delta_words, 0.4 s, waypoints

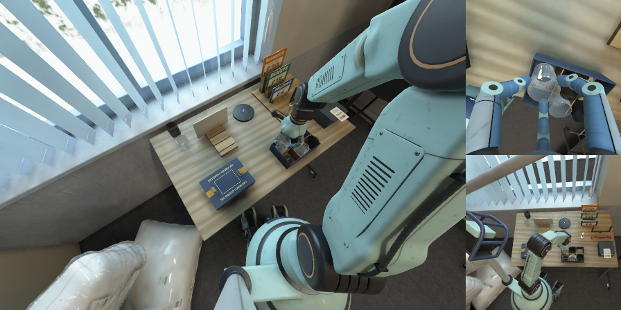R 226 588 337, 0 100 -2, 93 1 37, 47, tips 0 -31 146, 27 17 146, -28 16 146. Base. Camera 690, 0 91 42, 100 0 0

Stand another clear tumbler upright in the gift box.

R down 23 tipaway 0 close 14t500516494i478489491m521489491 B500500500
